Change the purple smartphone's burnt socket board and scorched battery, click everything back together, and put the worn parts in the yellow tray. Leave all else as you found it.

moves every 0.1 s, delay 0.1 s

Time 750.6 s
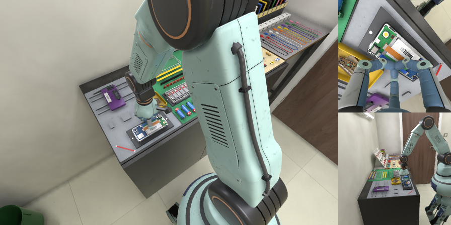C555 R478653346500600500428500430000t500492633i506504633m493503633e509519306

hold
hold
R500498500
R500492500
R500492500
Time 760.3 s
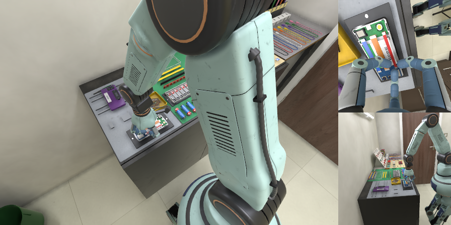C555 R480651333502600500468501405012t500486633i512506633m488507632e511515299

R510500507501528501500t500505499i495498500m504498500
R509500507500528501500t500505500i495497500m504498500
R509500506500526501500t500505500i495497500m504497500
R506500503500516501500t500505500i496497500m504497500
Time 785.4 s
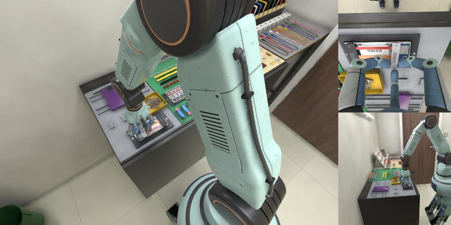C555 R471650337500600500400500494016t500484633i513508633m486508633e508517300

R503500495t500504500i495497500m505497500
R502500496500499500500t500505500i496497500m505497500
R502500497t500505500i496497500m505497500
Rt500505500i495497500m505497500
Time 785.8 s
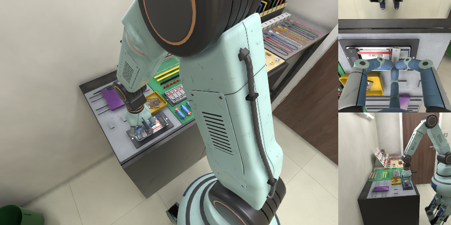C555 R472650335500600501400500492004t500489633i508505633m492505633e509517299

Rt500505500
Rt500501499i498499498m502499498
Rt500503498i496498497m505497497
Ri495497496m505497496
R500502500500502500500t500504498i495498497m505497497
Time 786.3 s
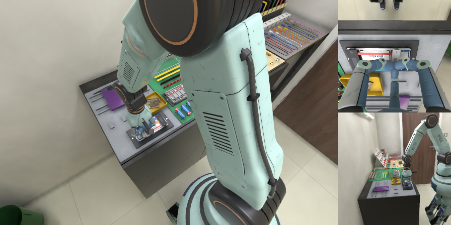C555 R472650335500600500400500492000t500492633i507503634m494504634e509517299

R500504499500503500500i495498497
R500505499500504500500
R500504499t500503498
R500502500500498500500
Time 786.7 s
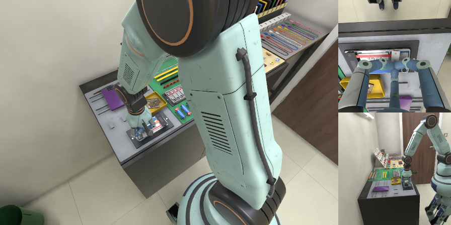C555 R472652335500600501400500497000t500492633i507503634m494504634e508518300

R500501500500494500500
R500501500499492500500
R500501500499491500500
hold
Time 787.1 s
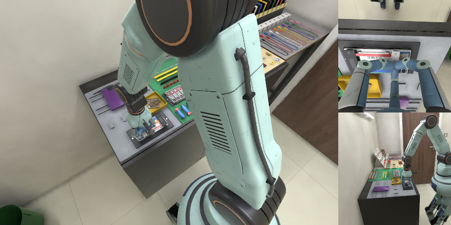C555 R472652335500600500401500486000t500492633i507503634m494504634e508518300

R500501500500498500500
hold
hold
R500504500
R500506500
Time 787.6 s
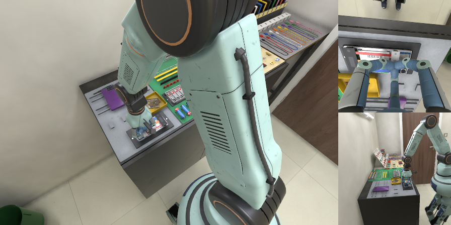C555 R472652335500600500401500484000t500492633i507503634m494504634e507518301

R500508500
R500510500
hold
R501509500
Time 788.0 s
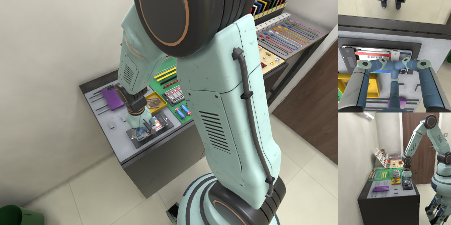C555 R472653335499600500401499484000t500492632i507503633m494503633e507518301

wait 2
R500504500
R500499500
R500495500
R500492500
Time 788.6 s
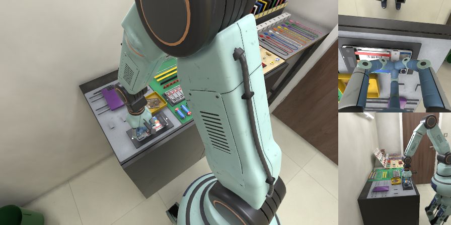C555 R472652335500600500401500484000t500492633i507503634m494504634e508517300

hold
R500498500
hold
hold
R494499508500512500500
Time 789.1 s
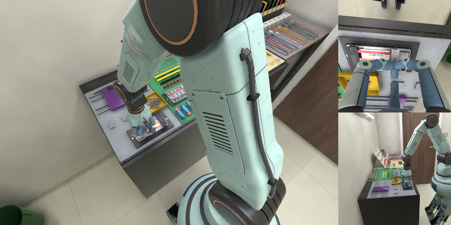C555 R472650335500600500401500484000t500492633i507503634m494504634e509517299

R488498517500525500500
R485498521500530500500
R485498521501530499500
R486498520501530499500
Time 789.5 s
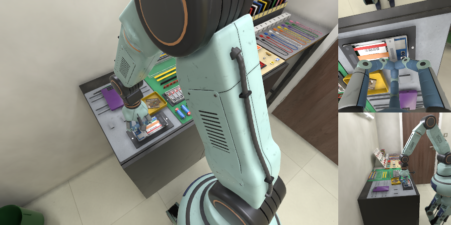C555 R467649342500600500402500520000t500492633i507503634m494504634e506520303

R486498519500530500500
R486498520500530501500
R486498520500530500500
R486498519501529500500
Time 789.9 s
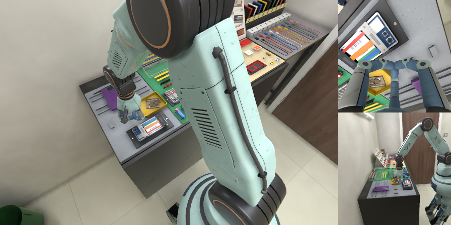C555 R461648351500600500421500561000t500492633i507503634m494504634e502524308

R485498519501529500500
R485498520500530500500
R486498520500530500500
R486498520501530500500
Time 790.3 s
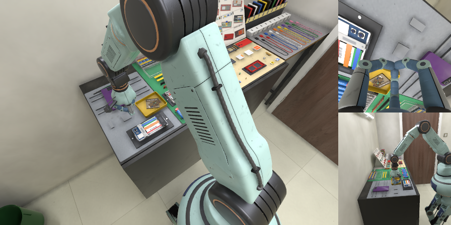C555 R455647360500600500456500590000t500492633i507503634m494504634e499528312

R486498520501530500500
R486499520500530500500
R485498520500530500500
R485498520501530500500
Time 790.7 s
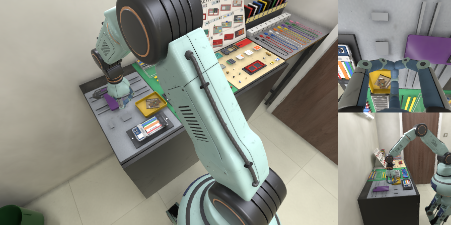C555 R449646368500600500500500600000t500492633i507503634m494504634e495534316

R486498519501529500500
R486498520500530500500
R486498520500530500500
R486498520501530500500
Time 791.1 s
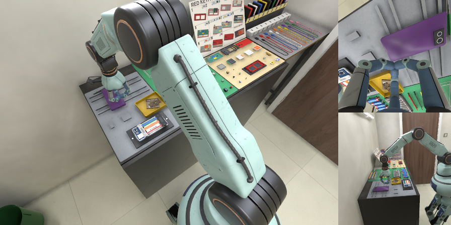C555 R442645377500600499544500590000t500492633i507503634m494504634e492541321

R485498519501529500500
R486498518501528500500
R488499516500525500500
R493499510500514500500
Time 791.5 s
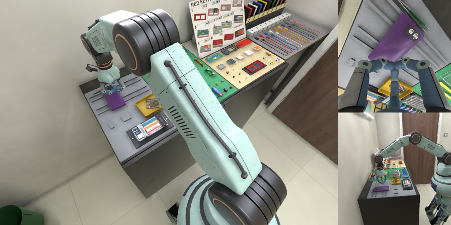C555 R436644385501600500578500563000t500492633i507503634m494504634e489549325

hold
hold
hold
R500500500500500500500
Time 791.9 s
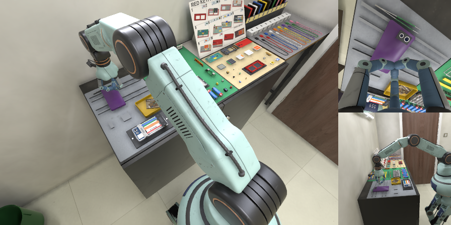C555 R435644387500600500583500556000t500492633i507503634m494504634e488550326

Rt500494505i503503504m497502504
Rt500476514i524515515m475514515
Rt500449517i548528517m454527517
Rt500439509i551530510m442533507
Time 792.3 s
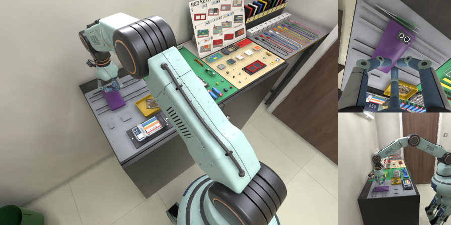C555 R435644387501600500583500556049t500467648i528516649m472516649e488550326

Rt500457500i538522499m461522499
Rt500476496i524514495m477514495
Rt500489497i512507496
Rt500496499m495503498
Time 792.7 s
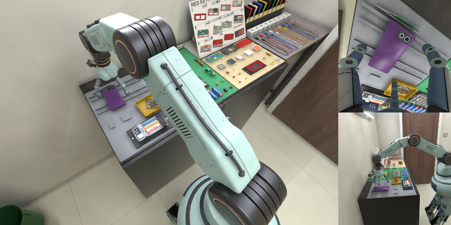C555 R435644387501600500583500556142t500421648i569540648m431540648e488550326

Rt500497499i502501499
hold
R500502500t500509500i491495500m509495500
R500504500t500512500i490494500m510494500
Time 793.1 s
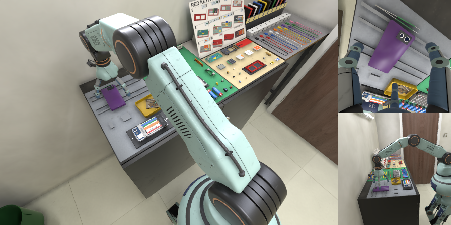C555 R435644387500600500583500556142t500421647i568540647m432540647e488550326

R500505500t500511499i492495499m509494499
R500506500t500507499m503498499
R500507500i497498500m503498500
R500507500t500498500i497498500
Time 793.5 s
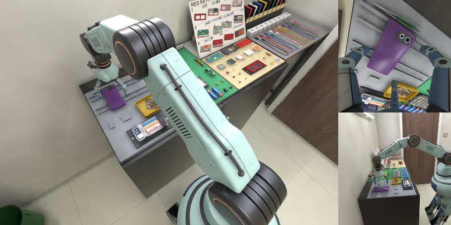C555 R435647387501600500583500556120t500434647i560534647m441534646e488552326

R500506500t500499500
R500505500t500498500m503499500
R500505500t500502500i496498500m505497500
R500504500i498499500m502499500
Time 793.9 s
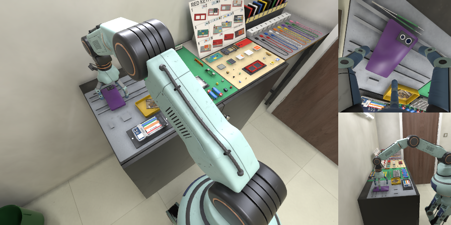C555 R435649387501600500583500556116t500432647i557533647m444532647e487553327

R500503500i501500500m499501500
Ri502501500
hold
hold
R499509498500503500500
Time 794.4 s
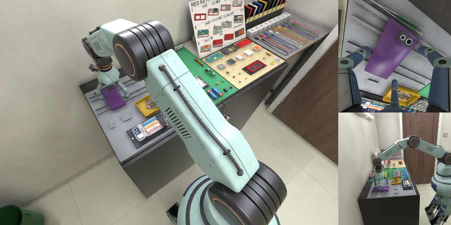C555 R435650387501600500583500556115t500434647i557533647m443533647e487553327

R498516497500505500500
R498512498
R499504499
hold
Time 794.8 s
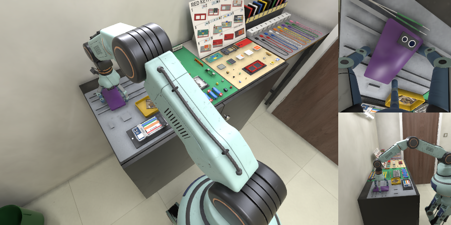C555 R435655386500600500585500552115t500434647i557533647m443533647e486555327

hold
Rt500513500i490495500m510494500
hold
Ri491495500m509495500
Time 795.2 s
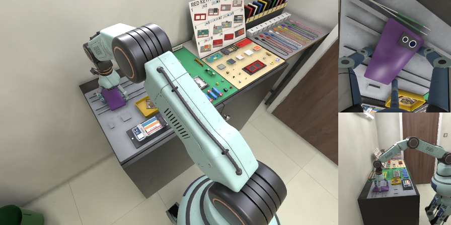C555 R435655386500600500585500552101t500442647i551530647m449530647e486555327

Rt500498500i498499500m502498500
Rt500502500i494496500m506496500
Rt500506500i491494500m510493500
hold
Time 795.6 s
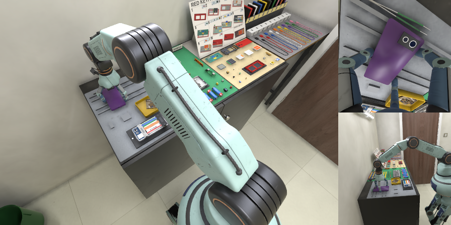C555 R435655386501600500585500552099t500442647i549529647m450529647e486555327

Rt500511500i488492500m514492500
hold
Rm514491500
hold
R500498500
R500493500
R499489501
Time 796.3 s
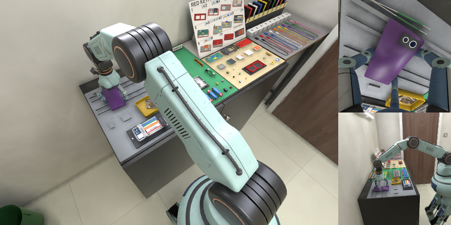C555 R435653386500600500585500552094t500443647i547529647m454528647e487554327

R500488500i491491499m507493499
R500491500i493490499m502494499
Ri494489499m501494499
Ri495489500
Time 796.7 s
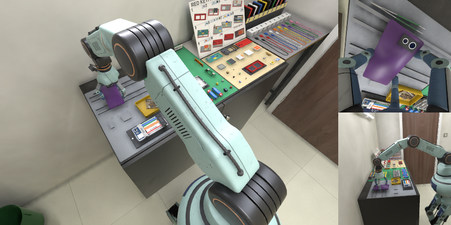C555 R435650386500600500585500552091t500442647i545529647m457526647e487553326

R500500500
Ri496489500m501494500
R505496495500494500500
R515490486500484500500
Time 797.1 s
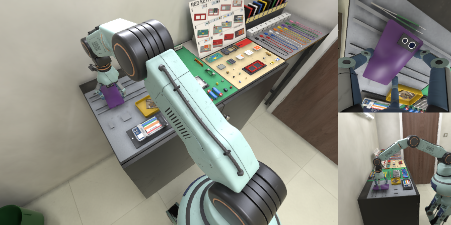C555 R436649385501600500583500555092t500442647i546528647m457526647e488551326

R522489478500477500500i496489499m500494500
R526492475500473500500
R526496474500472500500
R526499474499472500500
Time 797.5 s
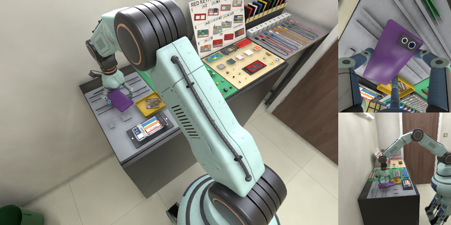C555 R446646375500600501556499583092t500441647i546527647m457526647e494537319

R525500475499472500500m499493500
R525500475499471500500
R526499474500471499500
R526499475500472499500
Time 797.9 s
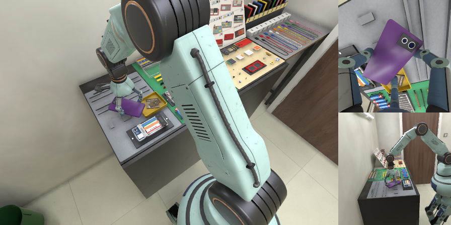C555 R458646362500600501510499599092t500441647i545526647m456525647e501528312

R526500475499472500500
R526500475499472500500i499492500
R526501475499472499500
R526502474499472499500
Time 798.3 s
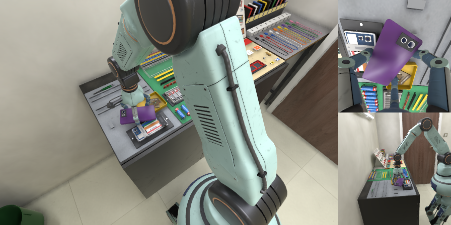C555 R470646351500600501467500595092t500441647i544526647m455526647e507521306

R524504476499474499500i492495499m509495499
R521507479500477500500
R514507485500483500500
R506503494t500510500i495494500m506494500
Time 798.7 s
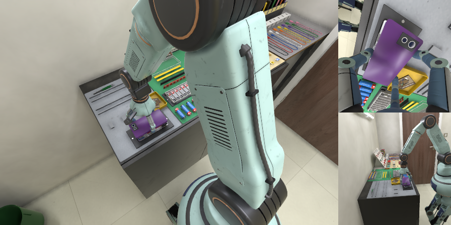C555 R477648344500600501442499581090t500442647i543527647m457527647e511517302

Rt500509500i497495500m504494500
R500500500499500499500t500508500i498496500m503496500
hold
R499500500500500500500i497496500
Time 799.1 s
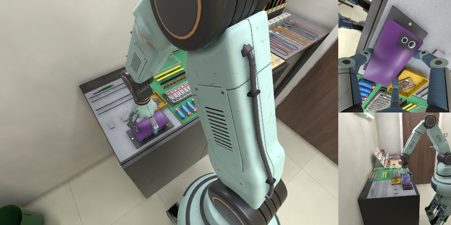C555 R478649343501600500441501581091t500442647i543527647m457527647e511517302

R499503500500501501500t500509500i495495500m505495500
R500509500500503502500t500510500m505494500
R500510500500503502500
hold
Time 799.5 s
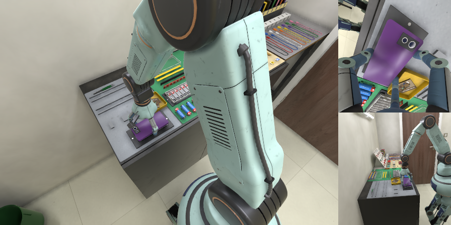C555 R477651343499600500443499582091t500442647i543528647m457528647e510518304

R500501499
hold
R500501500
Rt500505500i498497500m503497500
Rt500499500i500500501m501500500
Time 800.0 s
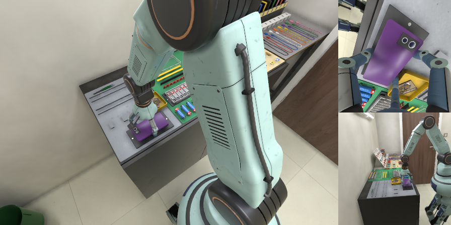C555 R477652343499600500443499582091t500442647i543528647m457528647e510518304

Rt500498500i502501500m498501500
Rt500496500i504502500m496502500
Rt500491500i512506500m487506500
Ri511505500m488505500
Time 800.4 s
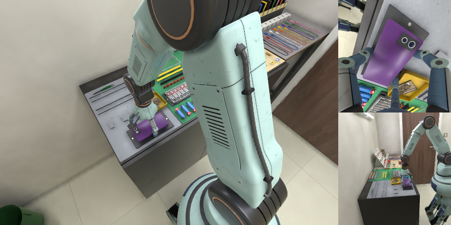C555 R477652343499600500443499582108t500434647i551532647m449532647e510518304

Rt500498500i508502500m492503500
Ri503500499m497500499
hold
Rt500501500
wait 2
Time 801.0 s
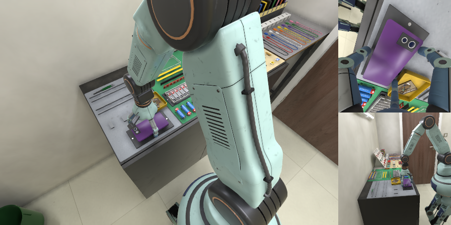C555 R477652343499600500443499582114t500435647i556533647m444533646e510518304

R500493500
R500488500
R500488500500498500500
R501491499500494500500t500506500i495496500m505496500
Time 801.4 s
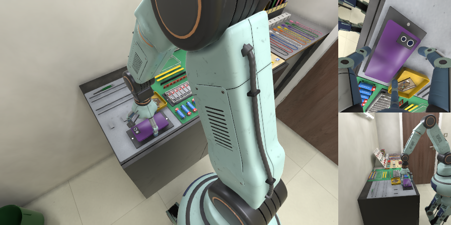C555 R477648343499600500442499582114t500435647i556533647m444533646e512517302

R501495498500491500500t500512500i490493500m511493500
R501498498500489500500i490494500m511494500
R502499498500488500500t500507500i489494500m511494500
R502499498500488500500t500504500i489494500m511494500
